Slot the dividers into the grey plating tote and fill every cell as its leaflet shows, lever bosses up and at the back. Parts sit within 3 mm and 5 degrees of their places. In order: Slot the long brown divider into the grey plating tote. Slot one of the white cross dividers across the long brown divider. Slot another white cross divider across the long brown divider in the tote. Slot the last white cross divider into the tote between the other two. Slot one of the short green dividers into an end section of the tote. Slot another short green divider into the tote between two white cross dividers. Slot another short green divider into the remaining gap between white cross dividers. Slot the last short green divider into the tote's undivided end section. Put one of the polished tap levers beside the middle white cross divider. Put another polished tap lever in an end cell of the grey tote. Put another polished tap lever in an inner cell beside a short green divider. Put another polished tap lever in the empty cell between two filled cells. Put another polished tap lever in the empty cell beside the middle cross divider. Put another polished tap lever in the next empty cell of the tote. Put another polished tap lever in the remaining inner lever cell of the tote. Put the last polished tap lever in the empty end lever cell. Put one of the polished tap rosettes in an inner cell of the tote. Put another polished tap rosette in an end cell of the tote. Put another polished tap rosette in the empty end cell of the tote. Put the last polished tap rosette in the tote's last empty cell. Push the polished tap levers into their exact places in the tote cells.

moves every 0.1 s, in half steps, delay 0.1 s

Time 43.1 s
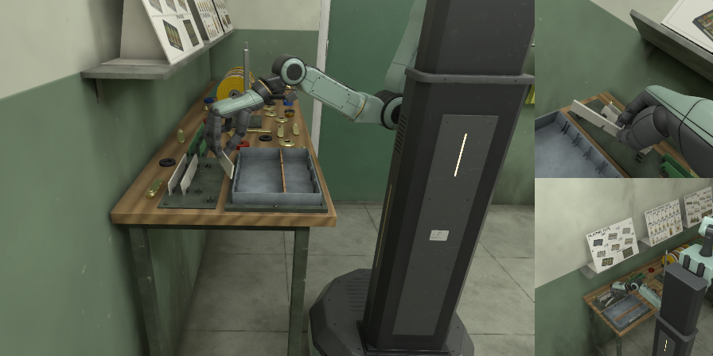C525 R475581461475595482409470471000t519547649i531564650m508565649r487551568e592566509

R564500470493448519500
R555500472499444511500
R548500476508442506500
R537502479514444501500
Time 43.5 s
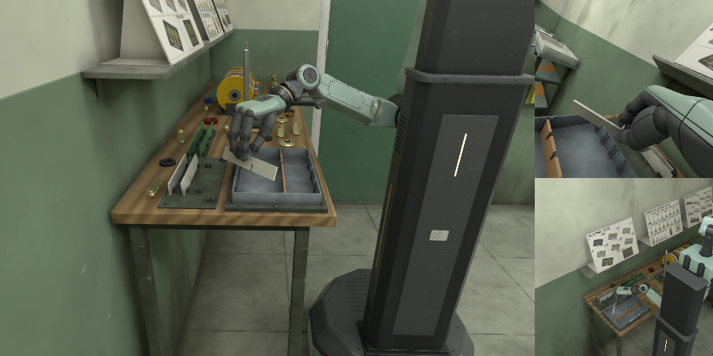C525 R489580453471590467432456441000t519547649i531564650m508565649r487551568e602569513

R529502481520444496500
R523504484526446494500
R518504487530448493500
R517504489529452491500
